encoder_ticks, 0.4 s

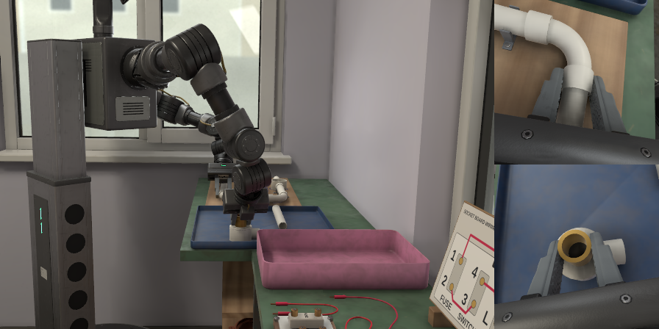R joints 67 114 -132 96 -13 47 -159, 122 -579 59, 39 59 -70, 83 -56 0, 30. L joints 66 -13 -97 59 -52 22 -149, 370 -218 29, -48 -56 -67, -76 65 0, 29. Torso joints 746. Base. Camera -789 -1567 437, 68 72 -17, 73 -68 2
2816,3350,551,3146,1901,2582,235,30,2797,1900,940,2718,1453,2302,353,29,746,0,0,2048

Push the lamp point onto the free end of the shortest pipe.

2799,3407,674,3227,1848,2529,322,0,2794,1898,938,2714,1455,2304,350,0,749,0,0,2048
